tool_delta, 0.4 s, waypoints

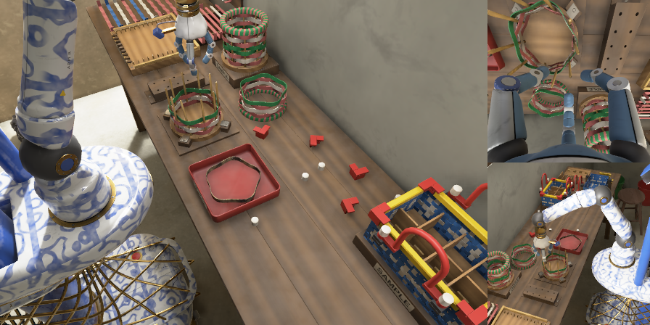R -148 573 849, 0 100 0, 2 0 100, 52, tips 0 -42 147, 26 15 147, -26 15 147. Base. Camera 757, -1 77 63, 100 1 0

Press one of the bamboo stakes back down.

R501503500500500500472t500521500i489494500m511494500 B500500500
